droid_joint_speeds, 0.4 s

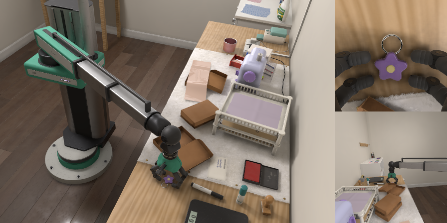R joints -61 219 219 -2 -86 163, 515 810 -8, 7 4 -100, -20 -98 -5, 47, tips 18 -32 130, 18 31 130, -18 31 128, -18 -31 130. Torso joints 656. Camera 1249 977 1007, -74 -19 -65, -30 95 5

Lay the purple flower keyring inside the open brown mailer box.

[0.03, 0.017, 0.017, 0.11, -0.14, -0.03, 0.63, 0.000, 0.000, 0.000, 0.000, 0.000, 0.000, 0.000, 0.001, 0.003, 0.000, 0.000, 0.000, 0.002]
